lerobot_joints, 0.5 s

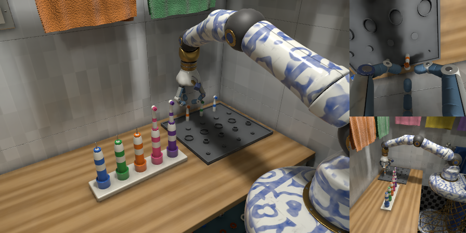R joints 1 64 -17 50 16 64 -58, 700 -87 90, 6 -1 -100, 72 69 4, 30, tips 0 -23 132, 20 12 132, -20 11 133. Torso joints 577. Base. Camera -53 477 567, 72 -48 -50, -56 -83 -2
{"j1.pos": 0.8, "j2.pos": 64.5, "j3.pos": -16.7, "j4.pos": 49.7, "j5.pos": 16.4, "j6.pos": 63.9, "j7.pos": -58.4, "grip.pos": 21, "thumb_x.pos": 0.0, "thumb_y.pos": -23.1, "thumb_z.pos": 132.3, "index_x.pos": 19.8, "index_y.pos": 11.6, "index_z.pos": 132.4, "middle_x.pos": -19.9, "middle_y.pos": 11.2, "middle_z.pos": 133.0, "t1.pos": 577.5, "forward.pos": 0.0, "left.pos": 0.0, "turn_left.pos": 0.0}

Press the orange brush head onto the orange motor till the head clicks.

{"j1.pos": 1.0, "j2.pos": 67.4, "j3.pos": -16.0, "j4.pos": 50.3, "j5.pos": 16.5, "j6.pos": 60.3, "j7.pos": -58.5, "grip.pos": 21, "thumb_x.pos": 0.0, "thumb_y.pos": -22.8, "thumb_z.pos": 132.3, "index_x.pos": 19.9, "index_y.pos": 11.8, "index_z.pos": 132.3, "middle_x.pos": -20.0, "middle_y.pos": 11.3, "middle_z.pos": 133.0, "t1.pos": 577.4, "forward.pos": 0.0, "left.pos": 0.0, "turn_left.pos": 0.0}
